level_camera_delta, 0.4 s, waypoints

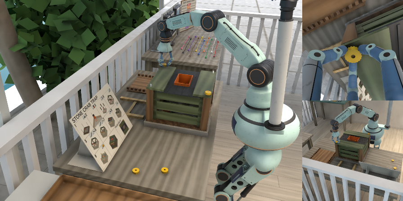R 102 675 1781, 1 100 0, 36 0 -93, 27, tips 0 -20 146, 19 10 147, -19 11 147. Base. Camera 951, 1 47 88, 100 -3 0

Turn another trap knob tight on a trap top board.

R500499499501608500485t500513494i483492491m515490492 B500500500
